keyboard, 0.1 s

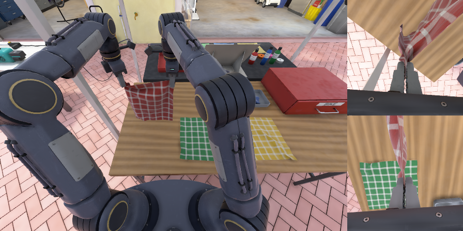R -5 366 475, 0 100 0, -1 0 100, 2. L -232 366 473, 0 100 -1, 59 0 -81, 3. Base. Head 0 52. Camera 693, 0 78 62, 100 0 0

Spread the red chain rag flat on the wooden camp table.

R> w3 x1 L> d1 w2 q3 x3
